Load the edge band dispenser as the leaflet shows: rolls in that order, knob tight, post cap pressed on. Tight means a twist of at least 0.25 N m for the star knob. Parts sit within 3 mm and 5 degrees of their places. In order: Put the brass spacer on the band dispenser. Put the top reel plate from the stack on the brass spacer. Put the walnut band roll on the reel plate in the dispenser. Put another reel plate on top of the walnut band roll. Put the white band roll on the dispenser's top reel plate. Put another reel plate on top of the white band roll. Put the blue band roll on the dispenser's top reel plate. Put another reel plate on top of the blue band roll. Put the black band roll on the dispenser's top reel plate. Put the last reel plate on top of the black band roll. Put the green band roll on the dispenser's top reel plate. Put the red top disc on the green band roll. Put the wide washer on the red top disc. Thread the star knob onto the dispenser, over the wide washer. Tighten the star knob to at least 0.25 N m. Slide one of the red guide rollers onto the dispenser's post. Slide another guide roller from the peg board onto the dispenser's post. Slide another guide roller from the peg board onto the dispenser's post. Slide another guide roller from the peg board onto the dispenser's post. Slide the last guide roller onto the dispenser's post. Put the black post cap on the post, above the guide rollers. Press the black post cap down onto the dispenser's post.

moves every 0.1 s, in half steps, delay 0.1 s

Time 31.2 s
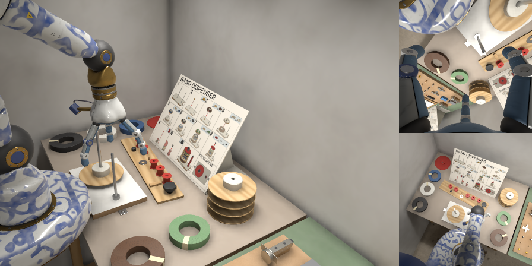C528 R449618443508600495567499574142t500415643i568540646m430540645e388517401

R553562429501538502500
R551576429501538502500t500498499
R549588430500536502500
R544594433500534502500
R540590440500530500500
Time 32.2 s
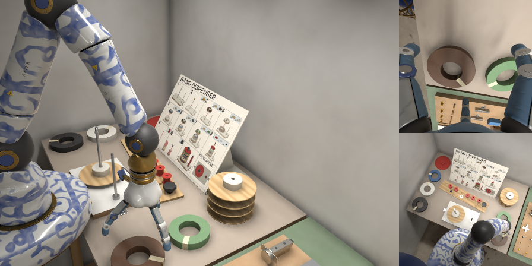C528 R471656411498600496597502525142t500408640i580546640m421546641e429524424

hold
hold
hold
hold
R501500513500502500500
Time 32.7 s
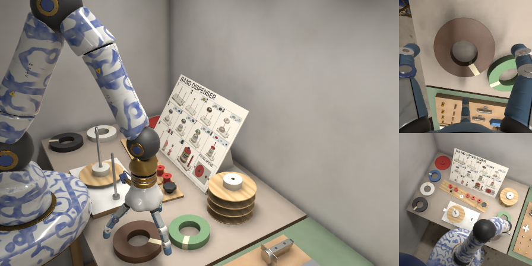C528 R472657411499600496597502524142t500408640i580546640m421546641e431525424

R499500529500506500500
R497500545500510500500
R497500553500512500500
R498500547500510500500
R499500535500508500500
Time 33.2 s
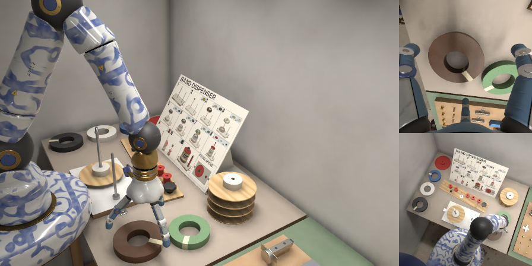C528 R471657419498600496598502518142t500408640i580546640m421546641e429525429

R499500518
hold
hold
R500498500
R500500500
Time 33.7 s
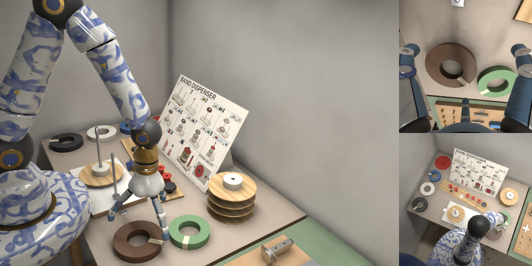C528 R471657424498600496599502514142t500408640i580546640m421546641e429525431

R500512500
R500526500
R500534500
R500538500t500503502i498498502m503498502
R500532500t500508505i493496505m508495505
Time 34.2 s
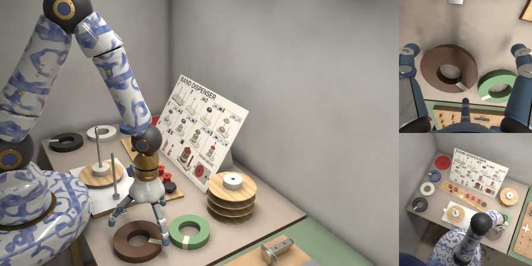C528 R471663424498600495599503514142t500408640i580546640m421546641e433528432

R500522500t500511506i490494506m511493505
R500510500t500510504i489494504m510494504
Rt500508502i490494502m508495502
Rt500495497i491495501m503498502
hold
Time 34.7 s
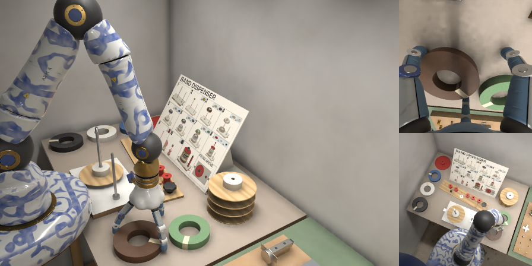C528 R471667424498600496599502514142t500417645i566538646m429542645e438530433

Ri495497500
Rt500504503i498499501m505496502
Rt500509505i493496502m510493504
Rt500513506i489493503m515490505
Rt500513505i487492503m517489505
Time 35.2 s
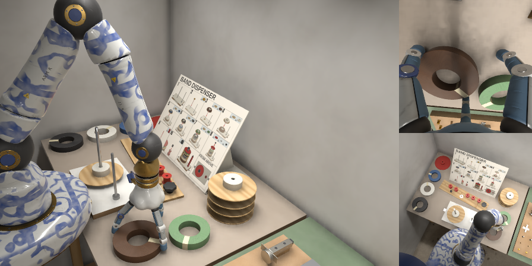C528 R471667424498600496599502514141t500414644i560535647m431541646e438530433

Rt500514505i488493501m517487504
Rt500515505i492496500m515485503
R500502500500500500500t500514505i495498500m512484503
Ri500501500m511482503
Ri502501500m510481503
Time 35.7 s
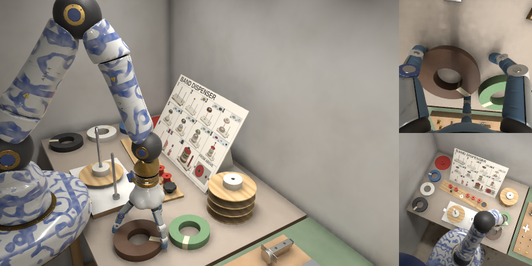C528 R471667425498600496599502514130t500415645i549529649m436543647e438530432

R500500498m510480503
R500488498
R500470500i495497500e469484507
R497448505
R493430513
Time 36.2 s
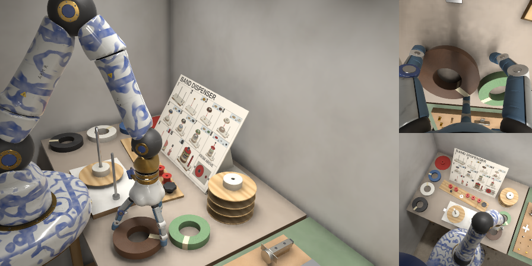C528 R471662425498600497599502514130t500414645i549529649m434541646e435529432

R486418521
R479410532
R475408539
R474408543
R472410546
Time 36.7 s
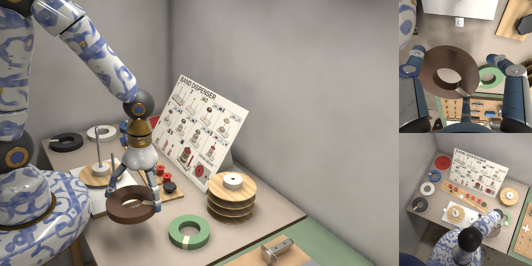C528 R466639432499600497599501514128t500414645i545527649m434541646e413519425

R470412552
R466420559
R465430563
R459444570t500513504
R456456575
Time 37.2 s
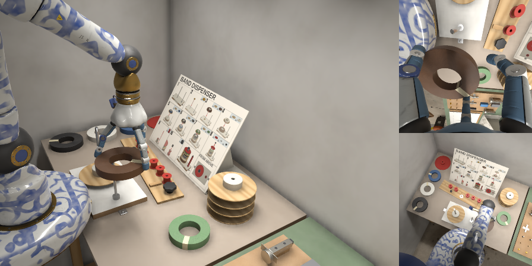C528 R457618448500600496599501514128t500414645i545527649m434541646e399516410

R452466583
R448474588
R446482589500500502500
R446486589
R447490587
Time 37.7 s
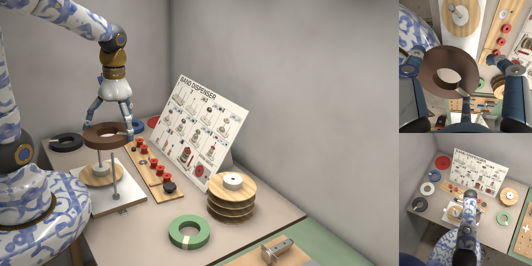C528 R443611470499600496599502514128t500414645i545527649m434541646e398516412

R449492586
R452494581
R457498572
R468512554
R478528536
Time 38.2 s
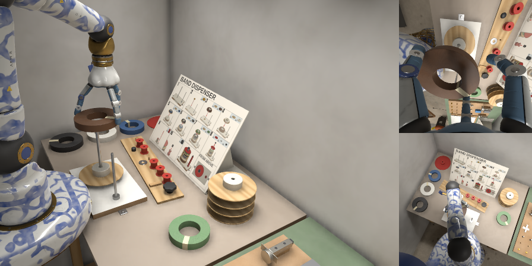C528 R430610491499600496599502514128t500414645i545527649m434541646e400517423

R489534520
R497532505
R500518500
hold
Rt501512504
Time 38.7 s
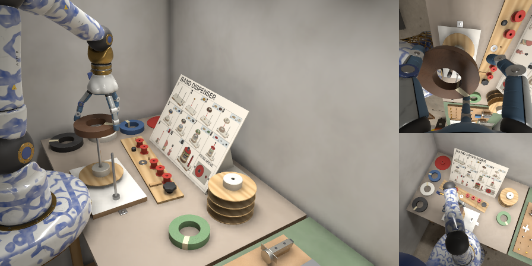C528 R428618494498600497599502514128t500414645i545527649m434541646e401518429

Rt501512504
R500500498498500501500t501512504
R500512498493500504500t501513505
R500526498487500509500t501513505
R502550499485500509500t501513505
R502570499488500507500t501513504
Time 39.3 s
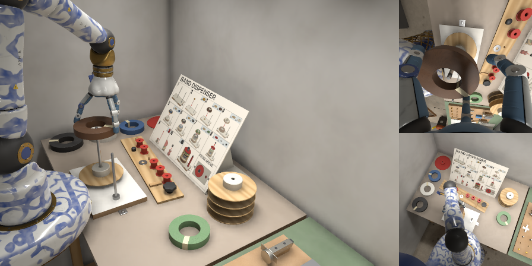C528 R428621494495600492599506514128t500414645i545527649m434540646e402519433

R500580498493500504500t502513504
R500584498t502512504e511522554
R499582498t502512504
R500578500t502512505
R500562500t502513505
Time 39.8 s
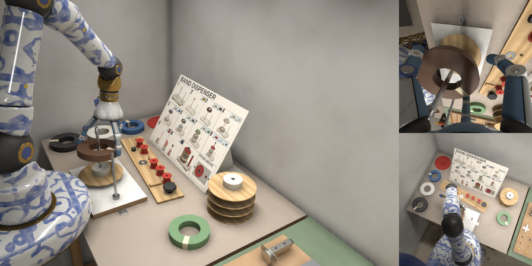C528 R428643493492599486599510513128t500414644i545527649m434540646e407525449

R500546500t502513504
R500532498t502513504
R500526498t502513504
R500522500t502513505
R500520500t501509504m509487503
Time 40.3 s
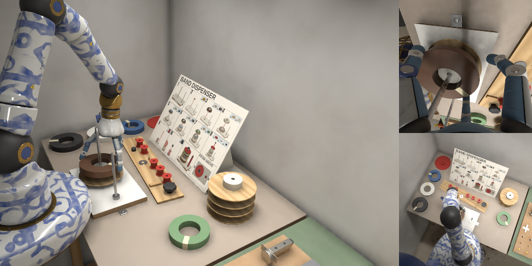C528 R428656493492599486599510513128t500414644i545527649m434540646e410530457

R499512498t500503501m503496501
R500502500t500499500m499500500
R500494500i501501500m499501500
Rt500498499i502501500m498501500
R500496500t500497499i503502500m498501500
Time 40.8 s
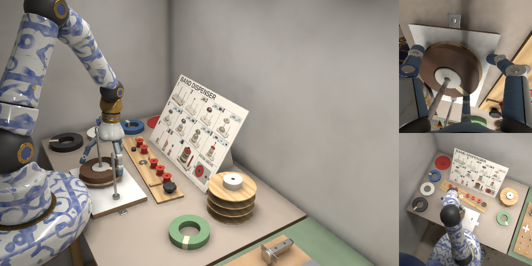C528 R428659493492599486599510513130t500413644i545527649m434541646e410531459

Rt500496498i508504500m495502499
R500498500t500495497i519510499m491504496
R500496500t500492494i527515495m487505493
Rt500492494i526515492m488505493
Rt500497497m493502496
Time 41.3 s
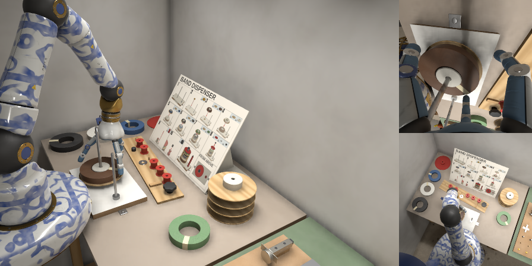C528 R428658493492599486599510513142t500407641i563536648m425545643e410531458

R500498500t500502501m499500499
Rt500505503
Rm502499501
hold
R500498498i501500499
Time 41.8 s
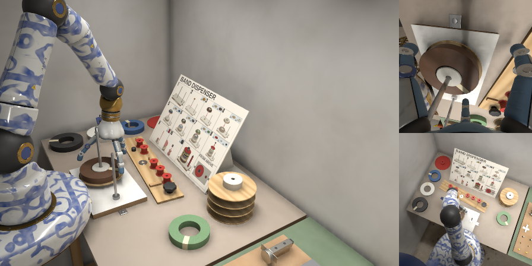C528 R428657494492599486599510513142t500407640i579546641m420546640e410531458

R500484498t500501500
R500466500
R500446502
R500428502
R500410502
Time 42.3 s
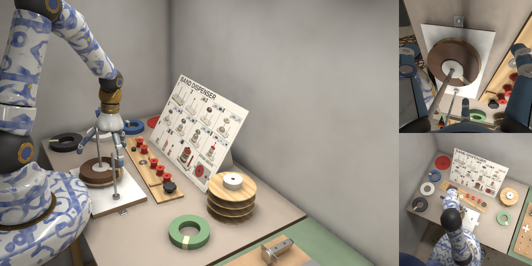C528 R428649494492599486599510513142t500408640i580546640m420546640e408528453

R501398502
R501394502
R502392500t500502501i498499501m501499501
R506394500t500508505i493496505m506496505
R518402494t500511506i490495506m509495506
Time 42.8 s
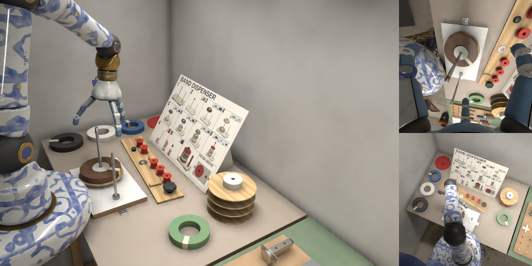C528 R428621494492599487599510513142t500409641i579545641m421546641e404520438

R552440476500502500500t500510505i491495505m510494505
R588482456500504500500t500508502i491495503m510494503
R605510446500506498500t500505501i491495501m509495501
R607520447t500504500i489494500m510494500
R607522447501504496500t500504500i489494500m510494500
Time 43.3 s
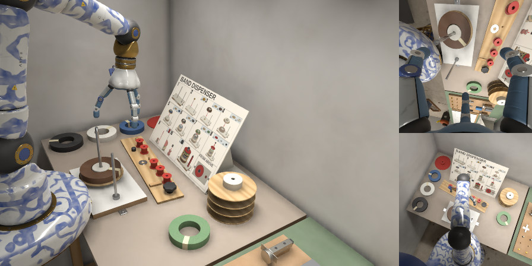C528 R448612485492599488599509510136t500422647i565538647m435537647e405519432

R607522447501506496500t500507500i490494500m510494500
R607522447501506496500t500510500i489494500m511494500
R607522447501504496500t500510500i489494500m511494500
R607524447501504496500t500509500i489494500m510494500
R609524447501504496500t500508500i491494500m509495500
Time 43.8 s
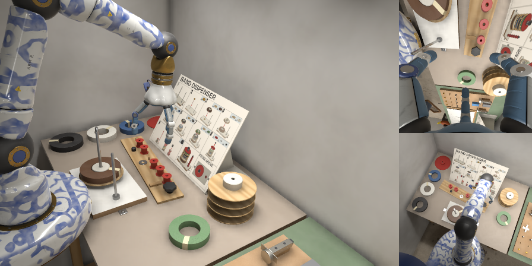C528 R476618471493599489600508506103t500435647i549528646m451528647e416522437

R607524447501506496500t500508500i496497500m504497500
R607524445501506496500t500509500i496498500m504498500
R604524448501504494500t500510500i498499500
R602524456t500501500m501500500
R600526472501498496500t500501500i494496500m506496500
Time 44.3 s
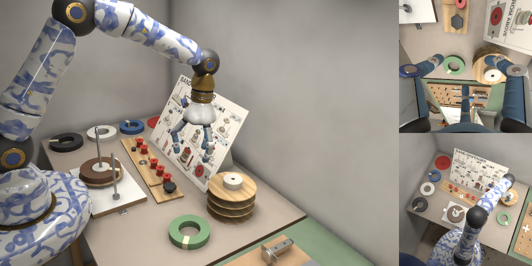C528 R505624457495599490600506502083t500448647i542524646m458524647e433531441

R596530488503494497500t500502500i499500500m501499500
R588532504503488497500t500504500
R576532517502486499500t500505500m498501500
R558526523500486498500t500502500i498499500m502499500
R538518520500490498500t500502500i501500500m499501500
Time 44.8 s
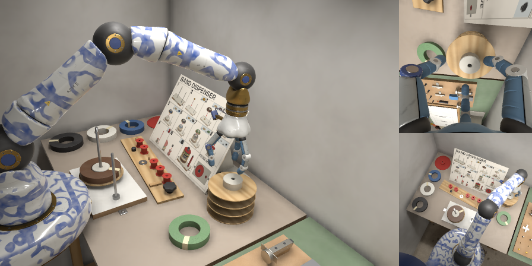C528 R528632456495600491599506510079t500451647i540524646m459523647e453547443

R517508513502494499500
hold
hold
hold
R500500500
R500502500
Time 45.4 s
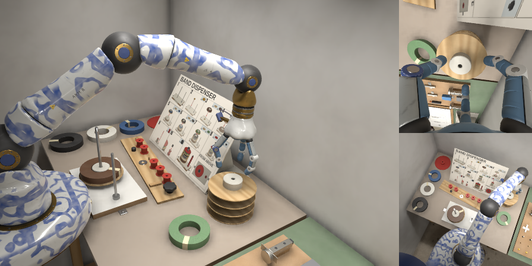C528 R531634458496600492599505514079t500452647i541523646m459524647e457552444

R500512498
R502526499
R502536499e503514511
R500540500t500503500i498499500m502499500
R500534500t500508500i493496500m507496500
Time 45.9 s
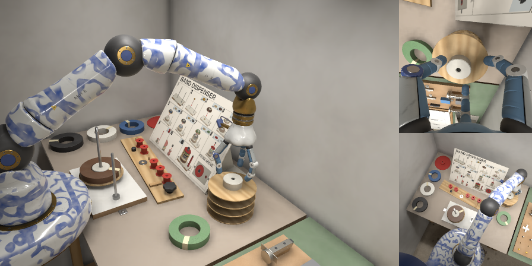C528 R532640458496600492599505514079t500452647i541523646m459524647e458554445

R500524498t500512500i490494500m510494500
Rt500512500i490494500m510494500
R500502500t500506500i490494500m510494500
Rt500503499i499499499m503498499
Rt500506498i496498499m507494498
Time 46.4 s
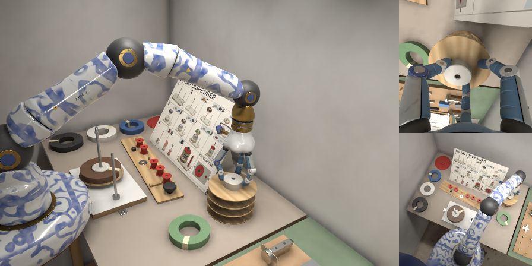C528 R532644458496600492599505514058t500461648i529516647m466521647e459556446

Rt500511497i493496497m511491496
Ri492495497m512490496
Rt500513497i492495497m514489496
Rm512487496
hold
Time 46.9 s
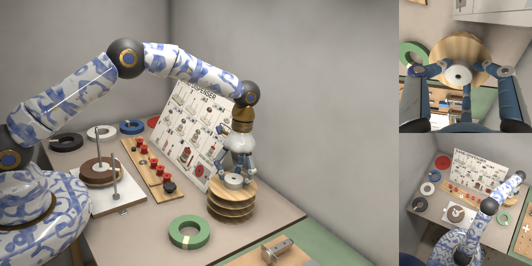C528 R532644458496600492599505514050t500463647i521512643m469522646e459556446

Ri499500500
hold
Rm510485496
R500498500
R500484500
R498466500
R494450499m509484496
R484442498498502500500
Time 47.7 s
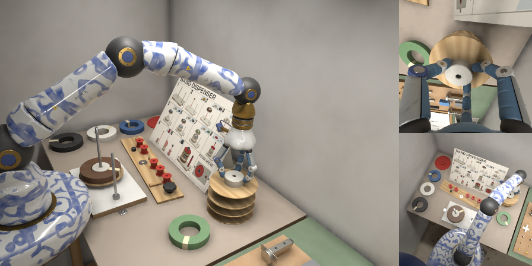C528 R532641458496600492599505514049t500463647i519511643m469522646e458554445

R458444495498506500500
R429450496500508500500
R411458502500506500500
R404466511
R401470522
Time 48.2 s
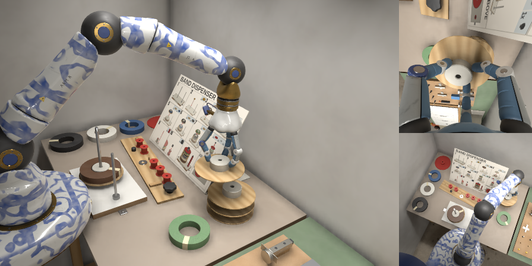C528 R518627457497600492599503510049t500463647i519511643m468522646e444539444

R401472530
R400474536
R399474538499498504500
R400474536
R400474536499498504500m509484496
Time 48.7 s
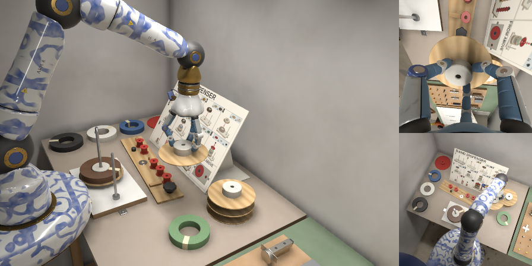C528 R492620465497600492599503510049t500463647i519511643m468521646e424526439

R400474534
R400474534500498502500
R400474536
R400474536501498502500
R402478535
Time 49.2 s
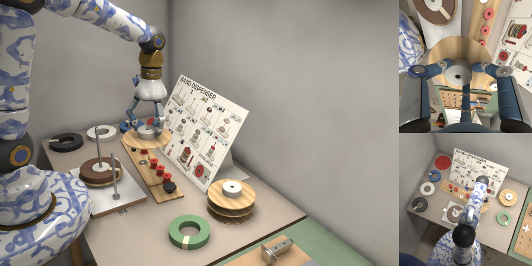C528 R465613474497600492599504511050t500463647i519511643m467521647e409519430

R404484535499498504500
R404492535500498502500
R407498534500498502500
R414502530
R425508526500500500500
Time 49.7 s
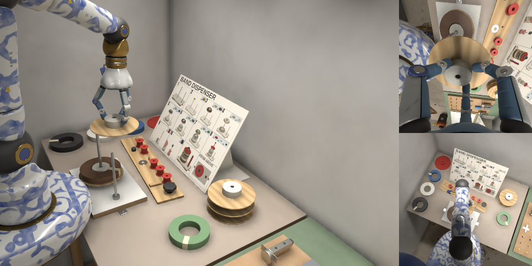C528 R439609483497600492599504513050t500463647i519511643m467521647e401517423

R445508523
R461506515
R480504507
hold
hold
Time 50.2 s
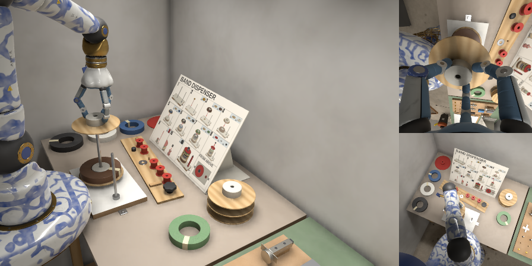C528 R425611488497600492599504513050t500463647i519511643m467521647e399517423

hold
R500498500
R500500500
R500506502498498501500
R501514502
R501516502500500502500
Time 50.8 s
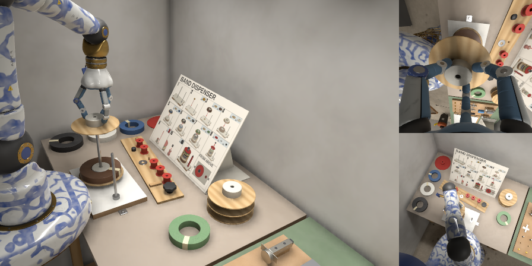C528 R425612488496600491599505514050t500463647i519511643m467521647e399517424

R500516500
R500512498
R500510500
R500506500
hold
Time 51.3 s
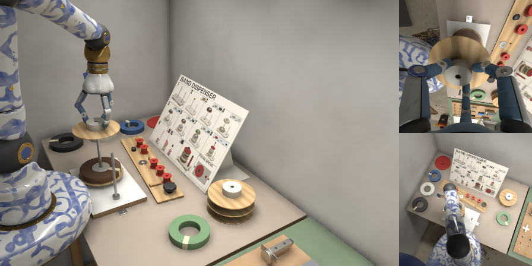C528 R425616488496600491599506514050t500463647i519511643m467521647e400517426

hold
R500512500
R500524500
R501528502498500500500
R503528505
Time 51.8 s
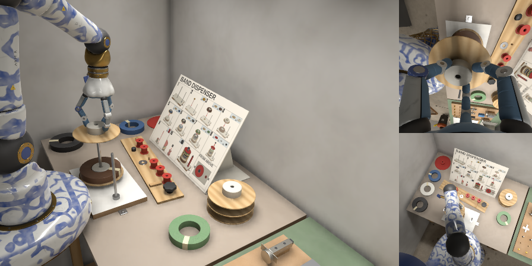C528 R425620489496599491599506514050t500463647i519511643m467521647e401517427

R504528507
R504530509500500502500
R505530512
R505530512500500500500m515488495
R505530512498500500500
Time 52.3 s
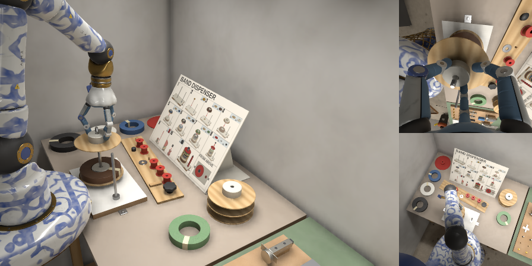C528 R426628490495599489599507514052t500462647i519511643m462517647e403519434

R504532509495500503500t500511497m518490495
R504534509491500504500
R504534507491500504500
R502534507489500503500m518491495
R501534502488500505500
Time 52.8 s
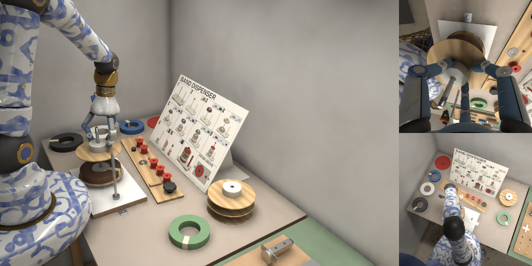C528 R426637491492598482599510513049t500463646i519511643m467518646e406523444

R501538502t500511498m512489496
R501540502498500501500
R500540500e502518532
R499540498t500511497i498499500m511492497
R499532498
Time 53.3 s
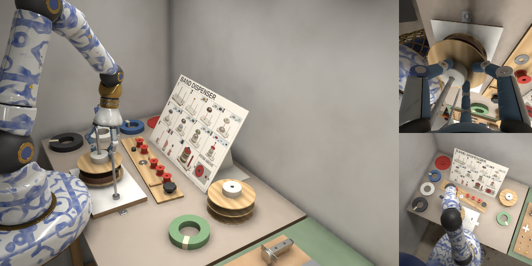C528 R426648492490597477598513512045t500465646i519511643m472518645e408528454

R500522498
R501508502t500507498i503501501m503491498
R503496505t500505499i505503502m500492500
R504490507t500503499i507504502m499495500
R505490505i506504502m498498501
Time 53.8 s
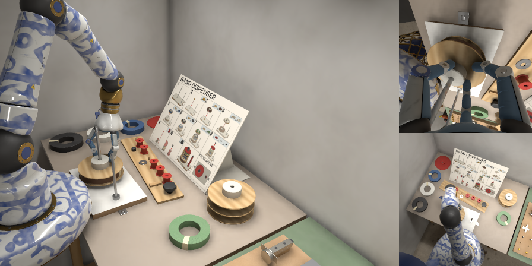C528 R427651493490597477598513512041t500469646i521512644m475517645e409530457

Rt500499500i505503501m498499500
Rt500501500i502501501m500499500
Rt500500501i501501501
Ri501500501m500500501
R500496502t500499501
R500484502t500501500
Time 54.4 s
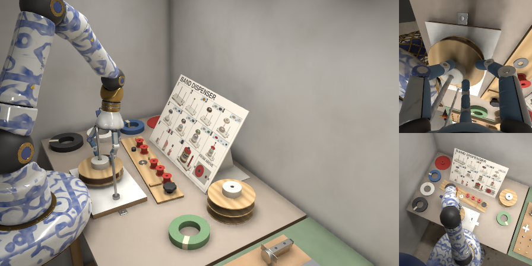C528 R427650493490597477598513512046t500469646i526515646m474516646e409530457

R500468500t500499500i501501500m499500500
R500446500t500498500i502501500m498501500
R500428500t500498500
R500412502
R501400502
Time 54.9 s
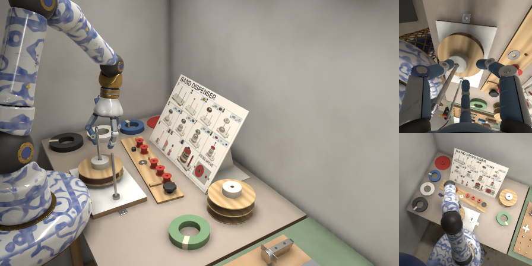C528 R427636493490597478598513512049t500467646i528516646m472517647e407526450

R501394502
R499398506498496501500t500497500i503502500m497501500
R489430528501482502500t500491500i508505500m492504500
R476470552507466506500t500486500i512507500m488507500
R466512570509452506500t500483500i515509500m485509500
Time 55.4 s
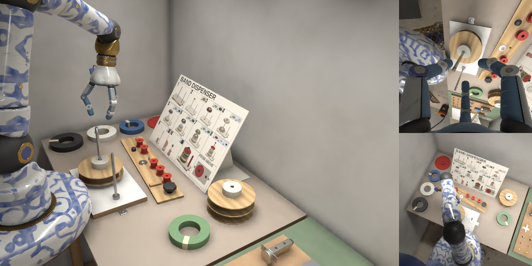C528 R426613498491597479597513522060t500462646i533519646m467519647e404521440

R462542577511444507500t500482500i516509500m484509500
R460556583513440507500t500482500i517510500m483510500
R460556583513440507500t500482500i517510500m483510500
R458556582511440505500t500485500i517510500m483510500
R458558582512440503500t500482500i516509500m484509500
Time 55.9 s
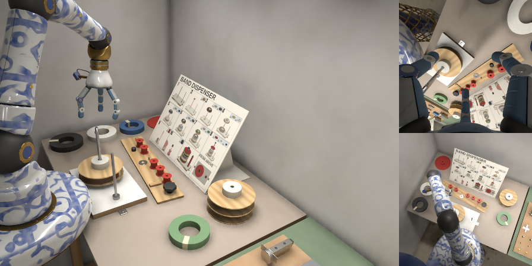C528 R415625519495599484571515568115t500434647i557533647m444533647e405528454

R460560583512440503500t500485499i515509498m485508497
R460558583512440503500
R460558583512440503500t500493498m495503498
R458558584512438501500t500495498
R458558584510438501500t500497499
